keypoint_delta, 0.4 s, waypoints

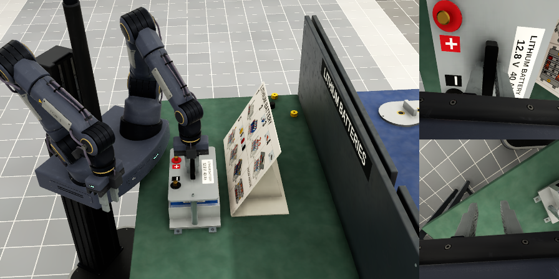R -307 977 1027, 0 100 0, 44 0 90, 33. L -89 1075 1283, 0 100 0, 100 0 3, 16. Base. Camera 2071, -2 60 80, 100 3 0

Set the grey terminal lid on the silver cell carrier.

R500500500 L501501500510499500488499500 B500500500
